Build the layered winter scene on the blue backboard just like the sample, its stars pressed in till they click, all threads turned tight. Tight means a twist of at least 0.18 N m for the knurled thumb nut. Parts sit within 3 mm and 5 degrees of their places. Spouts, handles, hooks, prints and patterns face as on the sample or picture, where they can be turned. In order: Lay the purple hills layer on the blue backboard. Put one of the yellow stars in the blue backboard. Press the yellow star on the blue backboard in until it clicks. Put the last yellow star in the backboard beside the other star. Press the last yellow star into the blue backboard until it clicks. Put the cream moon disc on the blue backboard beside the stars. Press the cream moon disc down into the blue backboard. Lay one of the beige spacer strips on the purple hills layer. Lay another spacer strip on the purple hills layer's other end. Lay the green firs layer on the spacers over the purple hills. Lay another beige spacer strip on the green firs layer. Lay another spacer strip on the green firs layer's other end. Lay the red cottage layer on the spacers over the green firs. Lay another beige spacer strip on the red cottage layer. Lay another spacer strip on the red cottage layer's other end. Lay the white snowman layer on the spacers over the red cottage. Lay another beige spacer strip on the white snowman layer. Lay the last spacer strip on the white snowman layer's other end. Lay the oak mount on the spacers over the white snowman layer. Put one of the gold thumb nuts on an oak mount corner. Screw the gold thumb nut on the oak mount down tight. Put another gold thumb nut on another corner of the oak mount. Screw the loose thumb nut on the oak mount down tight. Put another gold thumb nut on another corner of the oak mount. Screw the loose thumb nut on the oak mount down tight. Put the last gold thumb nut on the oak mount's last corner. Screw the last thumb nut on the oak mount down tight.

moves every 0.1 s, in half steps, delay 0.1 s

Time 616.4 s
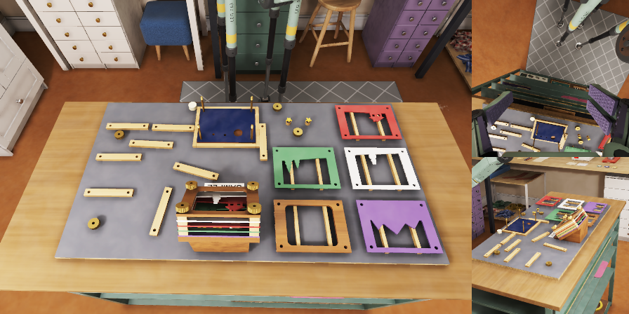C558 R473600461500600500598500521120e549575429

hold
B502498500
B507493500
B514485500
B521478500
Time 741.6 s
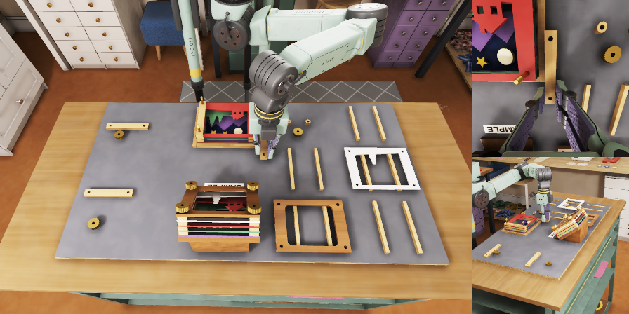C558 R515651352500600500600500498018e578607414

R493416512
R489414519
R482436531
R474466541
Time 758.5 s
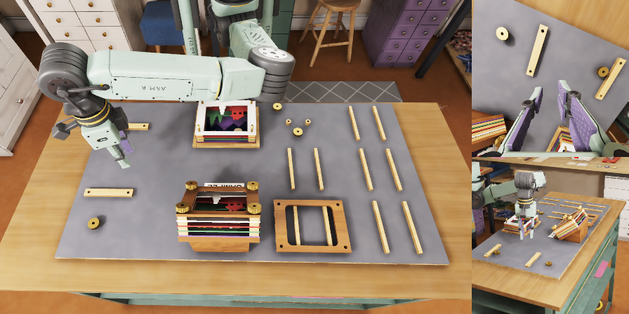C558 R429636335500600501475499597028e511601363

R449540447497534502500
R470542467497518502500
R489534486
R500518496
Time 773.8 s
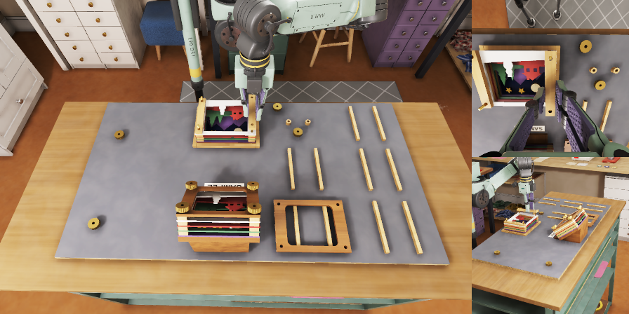C558 R507637372500600495600500498018e579599424

R500512500
R500514500
R500512500
R500510500
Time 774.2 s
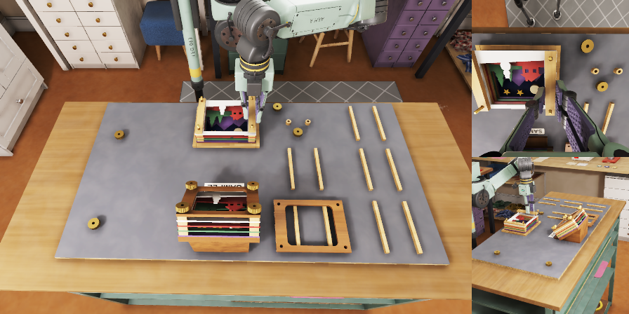C558 R507639372500600495600500497018e580600424

R500512500
R500512500
R500508500
hold
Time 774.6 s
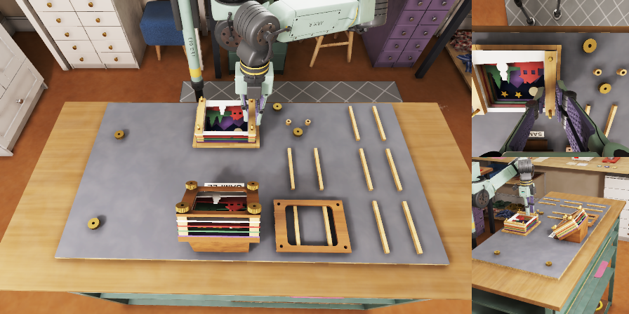C558 R507642372500600495600500498018e580602424

hold
R500500500
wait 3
R500502500500500500510
R500504500500500500507
hold
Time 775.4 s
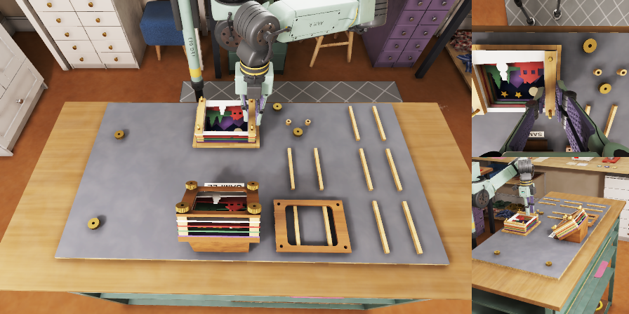C558 R507642372500600495600500498018e580602424

R500502500
hold
hold
R500486500
R503468498500494500500
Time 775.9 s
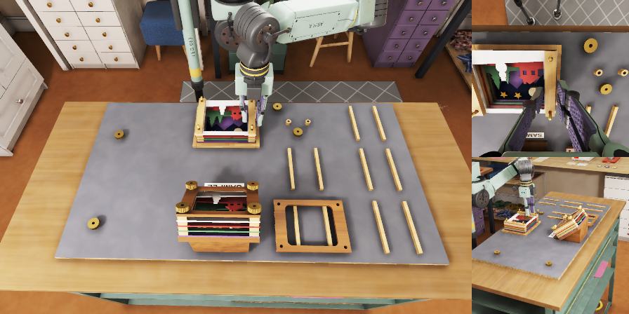C558 R507642372500600495600500498025e580602424

R512446485501474502500
R522436472501450502511
R535448459502428503500
R543472449500416504500e483448522
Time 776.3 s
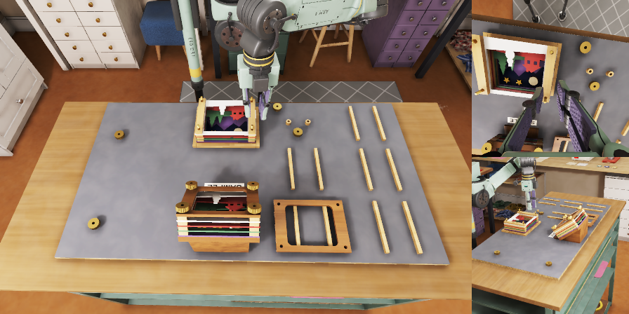C558 R510632369500600496599501516025e578595425

R549494443500410504500e483456518
R548504441501408502500e493488493
R543508437501408502500e494500475
R538510433501408502500e496510464
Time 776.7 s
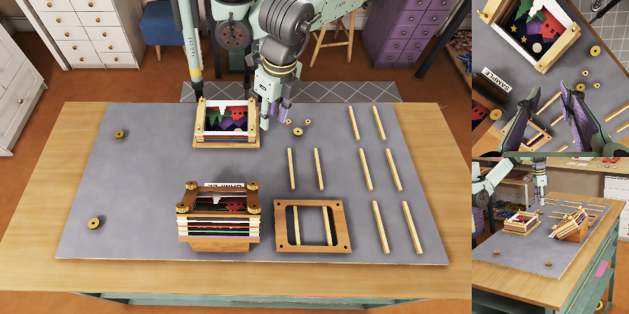C558 R519629357499600497568503573036e575588427

R532512432501406502500e490502462
R526512429501406502500e487506454
R516510425500408500500e484506449
R510510423500408500500e479502445
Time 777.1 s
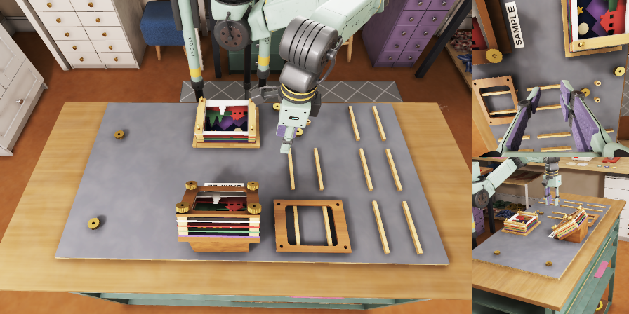C558 R526631343499600498507502600036e573589419

R503510422500406500500e476508440
R496510424500406500500e471506440
R491512423500406500500
R487512423500408500500
